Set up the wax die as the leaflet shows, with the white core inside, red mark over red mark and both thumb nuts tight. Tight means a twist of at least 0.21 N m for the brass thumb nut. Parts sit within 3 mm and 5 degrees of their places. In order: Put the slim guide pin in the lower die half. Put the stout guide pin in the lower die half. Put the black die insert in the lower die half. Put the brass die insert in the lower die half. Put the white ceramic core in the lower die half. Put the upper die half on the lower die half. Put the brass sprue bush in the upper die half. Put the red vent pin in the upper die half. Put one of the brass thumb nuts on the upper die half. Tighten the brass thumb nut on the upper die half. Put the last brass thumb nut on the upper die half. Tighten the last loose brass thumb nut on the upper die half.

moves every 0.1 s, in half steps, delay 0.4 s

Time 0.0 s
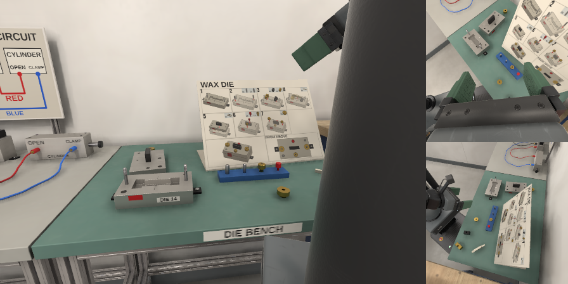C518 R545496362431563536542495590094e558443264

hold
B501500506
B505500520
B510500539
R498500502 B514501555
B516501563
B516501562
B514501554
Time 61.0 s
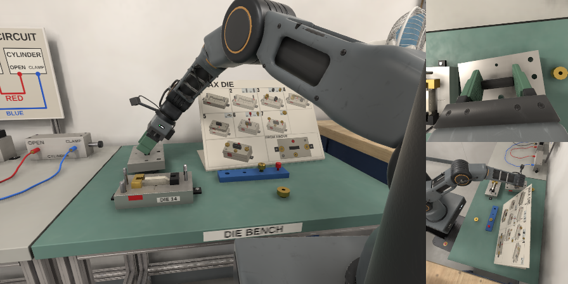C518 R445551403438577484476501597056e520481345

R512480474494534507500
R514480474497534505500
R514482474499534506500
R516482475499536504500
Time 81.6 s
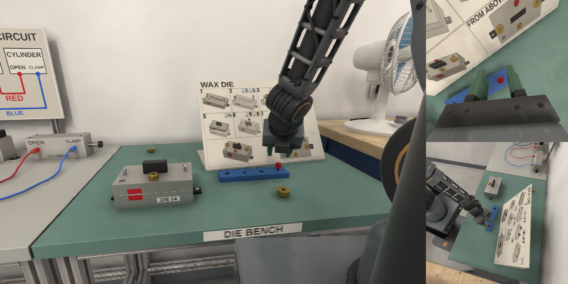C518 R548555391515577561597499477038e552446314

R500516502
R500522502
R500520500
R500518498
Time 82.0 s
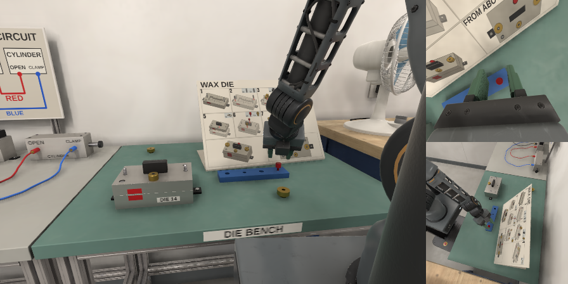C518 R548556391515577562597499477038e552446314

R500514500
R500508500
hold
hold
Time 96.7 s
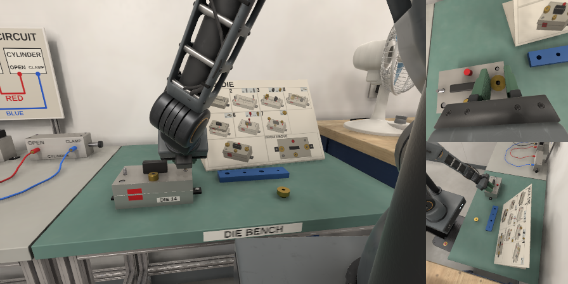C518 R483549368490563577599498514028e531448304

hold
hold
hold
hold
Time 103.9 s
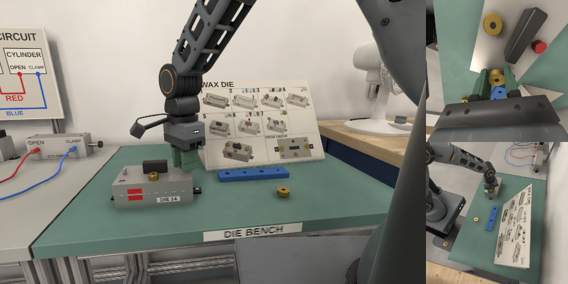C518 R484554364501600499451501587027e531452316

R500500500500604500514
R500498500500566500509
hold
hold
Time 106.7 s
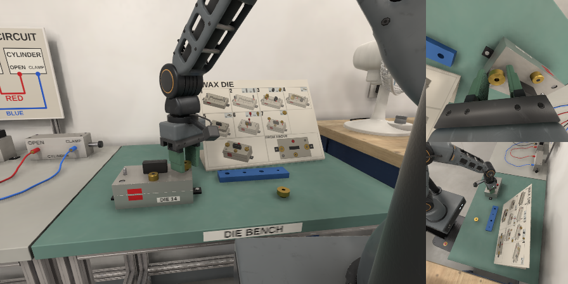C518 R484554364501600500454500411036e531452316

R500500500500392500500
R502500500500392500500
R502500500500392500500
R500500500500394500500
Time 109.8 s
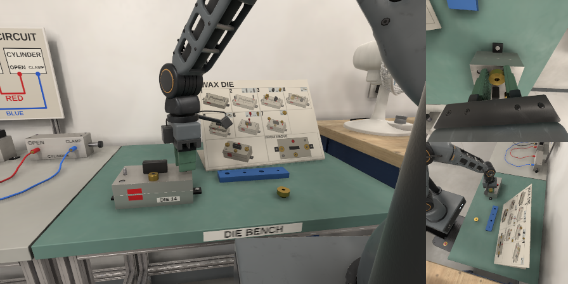C518 R484554364501600499519499402027e531452316

R500500500500608500500
R500500500500608500500
R500500500500608500500
R500500500500606500500
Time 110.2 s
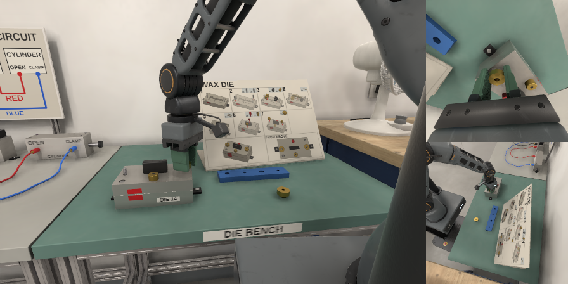C518 R484554364501600499452500412027e531452316

R500500500500606500500
R500500500500608500500
R500500500500608500500
R500500500500608500500
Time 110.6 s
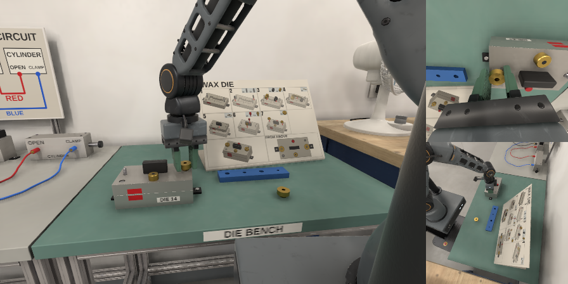C518 R484554364501600499402501481027e531452316

R500500500500608500500
R500500500500608500500
R500500500500608500500
R500500500500606500500
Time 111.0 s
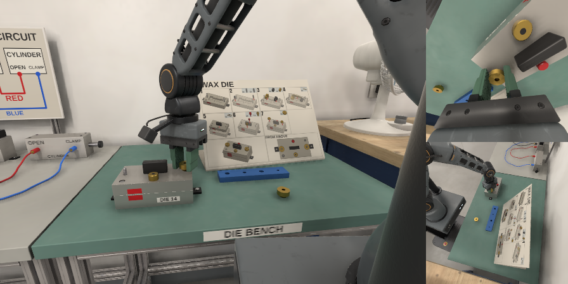C518 R484554364501600500412501548027e531452316

R500500500500606500500
R500500500500608500500
R500500500500602500515
R500500500500564500509
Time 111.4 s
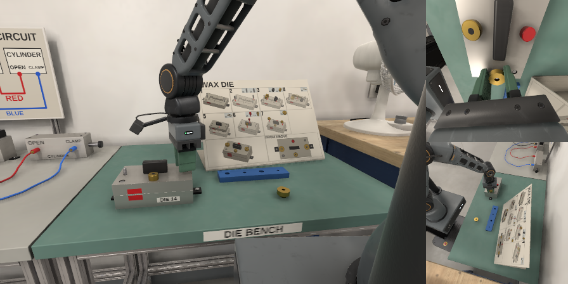C518 R484554364501600500481501598027e531452316

R500500500500524500500
hold
hold
hold
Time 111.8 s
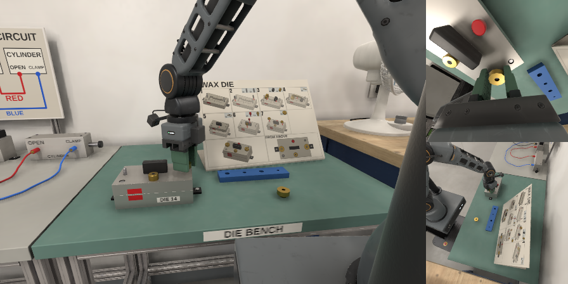C518 R484554364501600499546500589027e531452316

R500500500500492500500
R500500500500456500500
R500500500500416500500
R500500500500398500500
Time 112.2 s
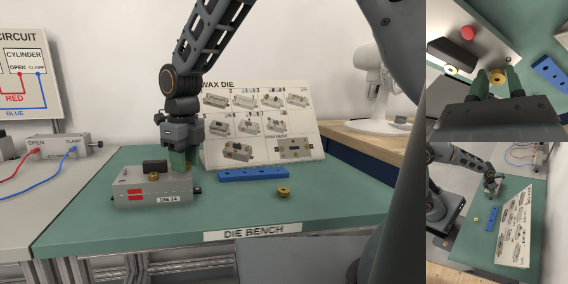C518 R484554364501600499555500583036e531452316

R500500500500394500500
R500500500500392500500
R500500500500392500500
R500500500500392500500
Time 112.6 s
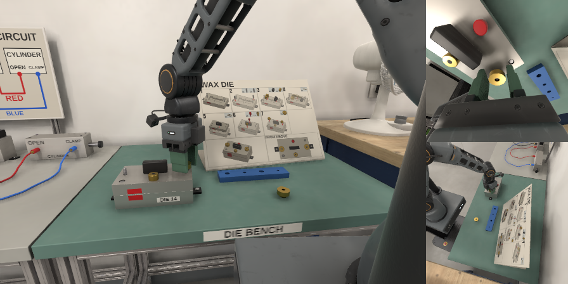C518 R484554364501600500527500596036e531452316

R500500500500392500500
R502498500500392500500
R502498500500394500500
R500500500500394500500
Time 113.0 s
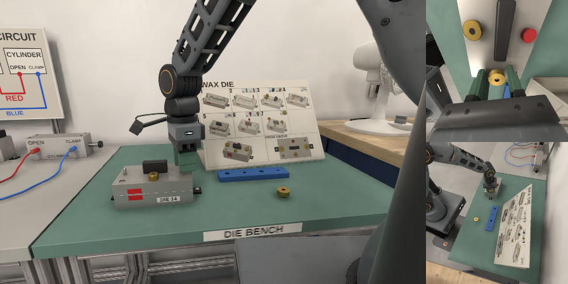C518 R484555364501600500443501582036e531452316

R500502500500392500500
R500500500500392500500
R500500500500392498500
R500500500500394498500
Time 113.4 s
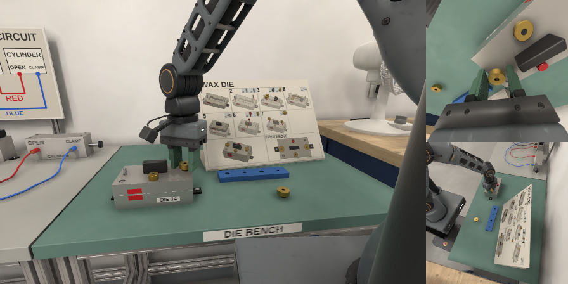C518 R484554364501600500402501518036e531452316

R500500500500394500500
R500500500500392500500
R500500500500392500500
R500500500500394500500
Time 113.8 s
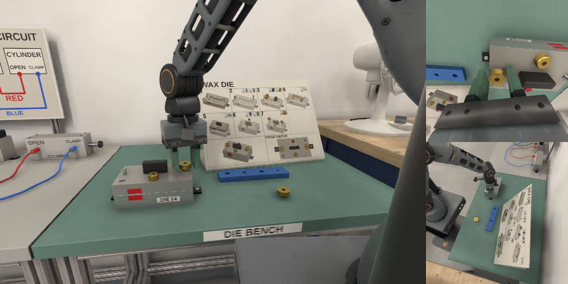C518 R484555364501600500418501443036e531452316

R502498500500394500500
R500498500500392500500
R500500500500392500500
R500500500500392500500
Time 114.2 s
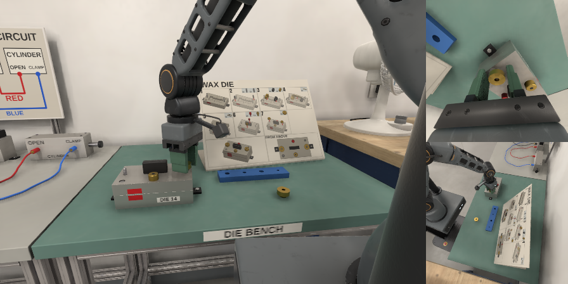C518 R484555364501600500482500402036e531452316

R500500500500392500500
R500500500500392500500
R500500500502394500500
R500500500502394500500
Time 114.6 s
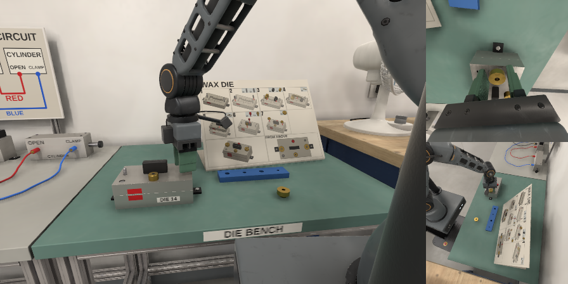C518 R484554364501600499557499418036e531452316

R500500500500400500500
R500500500500436500500
R500500500500476500500
hold
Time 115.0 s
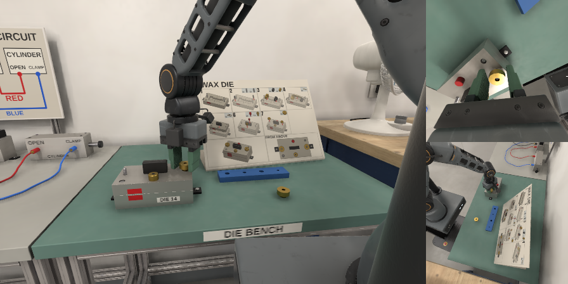C518 R484554364501600500598499482036e531452316

R500500500500500500464
hold
hold
hold
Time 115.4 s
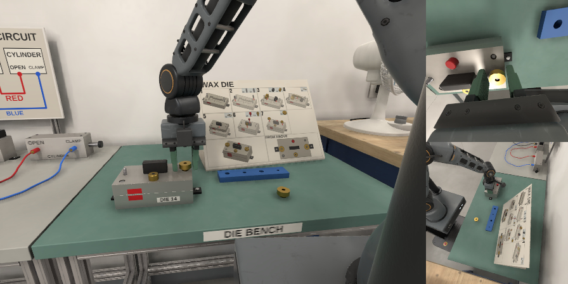C518 R484554364501600500598499520036e531452316

hold
hold
hold
hold
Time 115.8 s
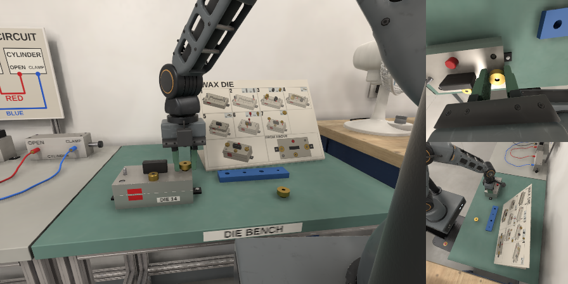C518 R484554364501600500598499520028e531452316

R500500500500544500500
R500500500500588500500
R500500500500606500500
R500500500500608500500
R500500500500608500500
R500500500500606500500
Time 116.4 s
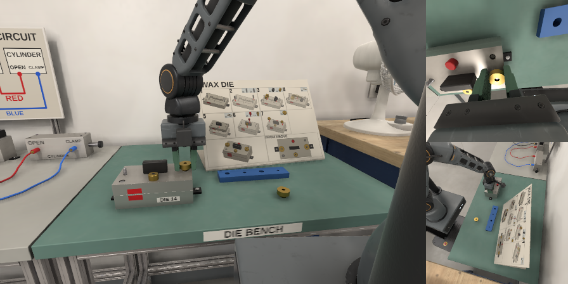C518 R484554364501600500600499499027e531452316

R500500500500606500500
R500500500500608500500
R500500500500608500500
R500500500500608500500
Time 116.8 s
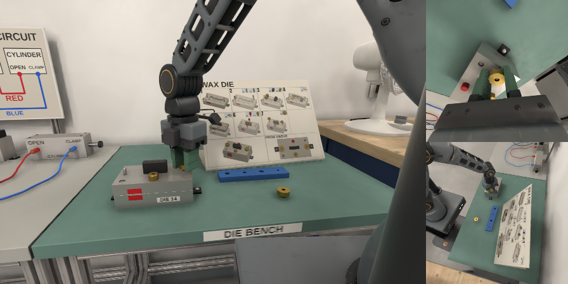C518 R484555364501600500570499429027e531452316

R500500500500608500500
R500500500500608500500
R500500500500606500500
R500500500500606500500
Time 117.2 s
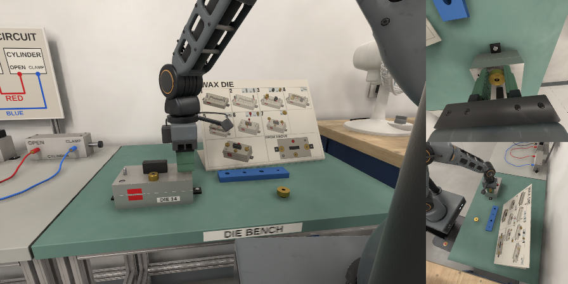C518 R484555364501600500500500400027e531452316

R500500500500608500500
R500500500500608500500
R500500500500608500500
R500500500500608500500
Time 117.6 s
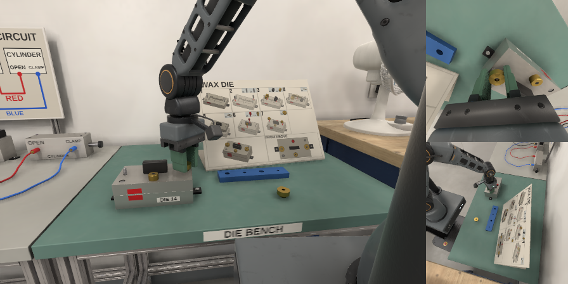C518 R484555364501600499429500429027e531452316

R500500500500608500500
R500500500500608500500
R500500500500606500500
R500500500500606500500
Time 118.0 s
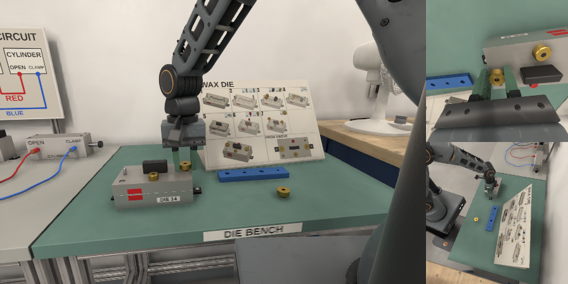C518 R484555364501600499400501501027e531453316

R500500500500608500500
R500500500500608500500
R500500500500608500500
R500500500500608500500
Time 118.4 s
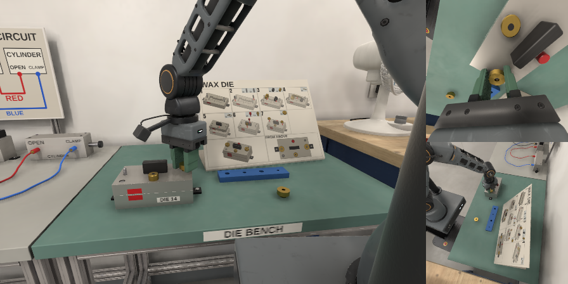C518 R484555364501600499429501571027e531453316

R500500500500608500500
R500500500500600500515
R500500500500564500509
R500500500500524500500
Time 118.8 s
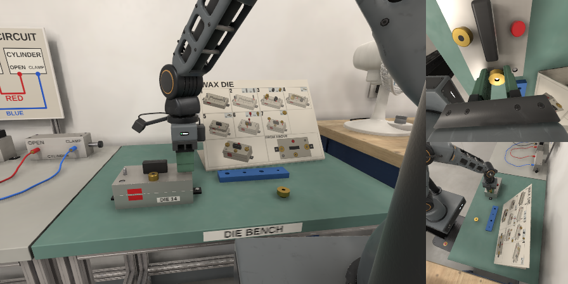C518 R484555364501600499501501600027e531452316

hold
R500500500500492500500
R500500500500456500500
R500500500500418500500
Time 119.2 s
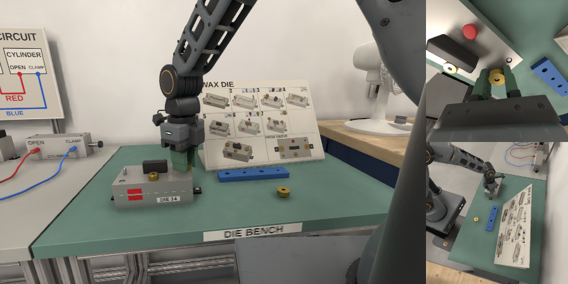C518 R484555364501600499555500583033e531452316

R500500500500398500500
R500500500500392500500
R500500500500392500500
R500500500500392500500
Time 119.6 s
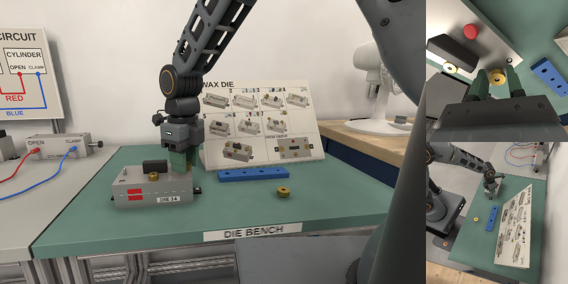C518 R484555364501600499544500590036e531452316

R500500500500392500500
R500500500500392500500
R502498500500392500500
R502498500500394500500
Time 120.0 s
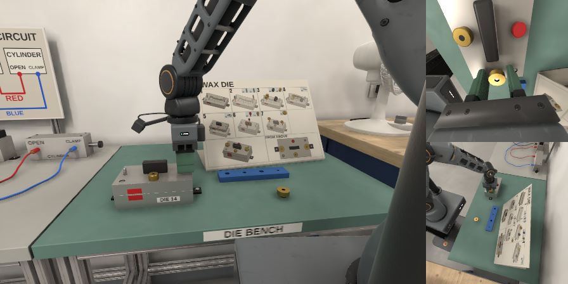C518 R484555364501600499461501592036e531453316

R500500500500394500500
R500500500500394500500
R500500500500392500500
R500500500500392500500
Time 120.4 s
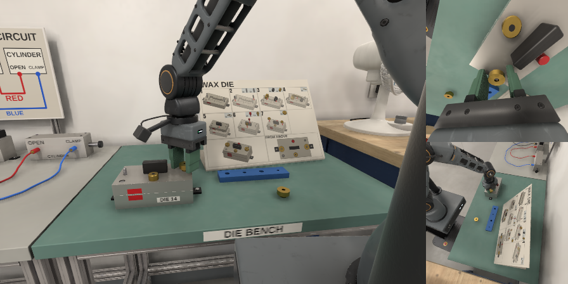C518 R484555364501600499407501537036e531452316

R500500500500392500500
R500500500500392500500
R500500500500394500500
R500500500500394500500
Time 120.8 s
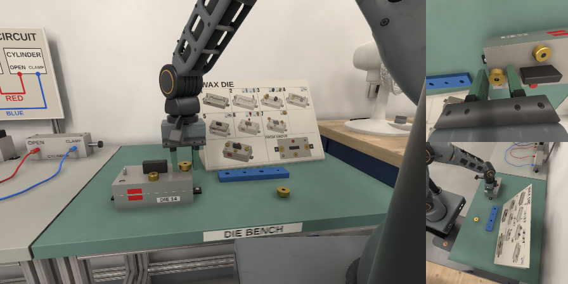C518 R484555364501600499408500461036e531453316

R500500500500392500500
R500500500500392500500
R500500500500392500500
R500500500500394500500
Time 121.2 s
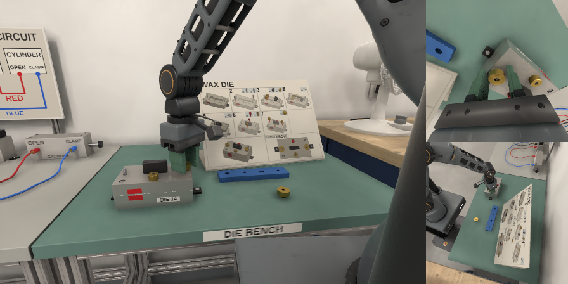C518 R484555364501600499463500407036e531453316

R500500500502394500500
R500500500502392500500
R500498500500392500500
R502500500500392500500
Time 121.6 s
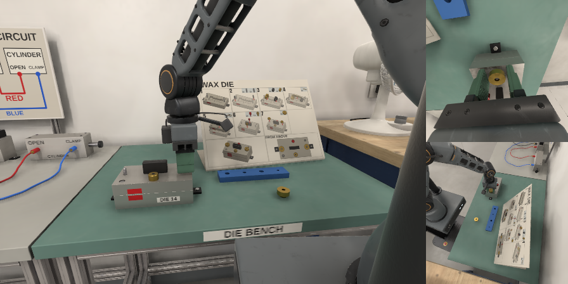C518 R484555364501600499540499408036e531453316

R502500500500394500500
R500500500500400500500
R500500500500436500500
R500500500
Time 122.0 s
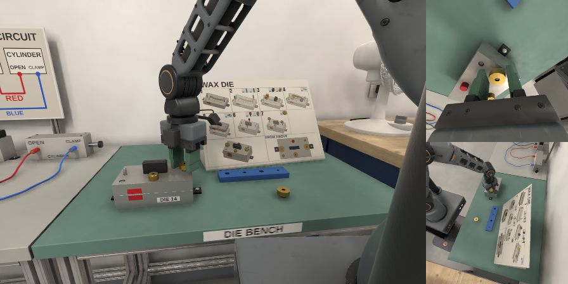C518 R484555364501600500589499454036e531453316

R500500500500496500500
R500498500500500500464
hold
hold
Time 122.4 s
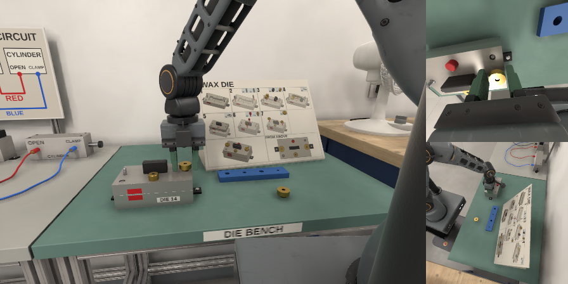C518 R484555364501600500598499518036e531453316

hold
hold
hold
hold
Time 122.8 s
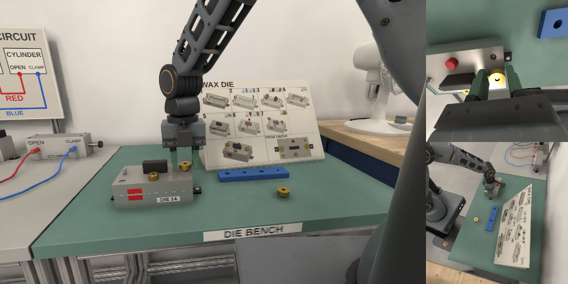C518 R484555364501600500598499520036e531452316

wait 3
R500500500500544500500
R500500500500588500500
R500500500500606500500
R500500500500606500500
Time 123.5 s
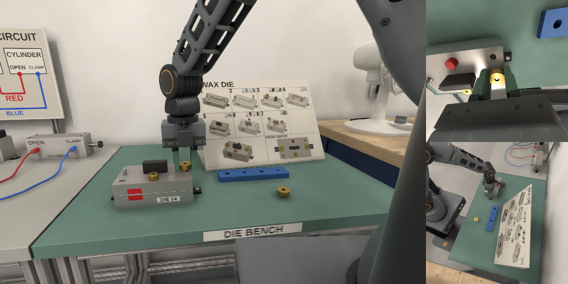C518 R484555364501600499598499520027e531452316

R500500500500606500500
R500500500500608500500
R500500500500608500500
R500500500500608500500
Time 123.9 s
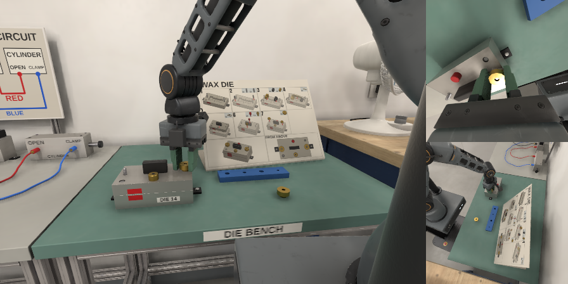C518 R484555364501600500595499470027e531452316

R500500500500608500500
R500500500500608500500
R500500500500608500500
R500500500500606500500
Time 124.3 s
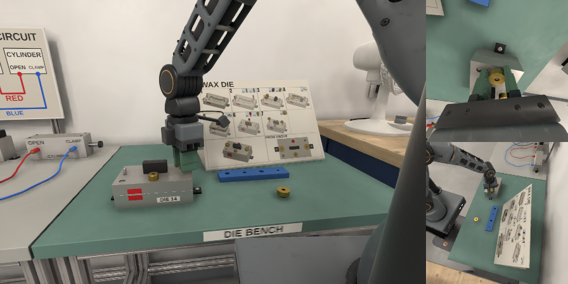C518 R484555364501600499547499412027e531452316

R500502500500606500500
R500502500500608500500
R500500500500608500500
R500500500500608500500
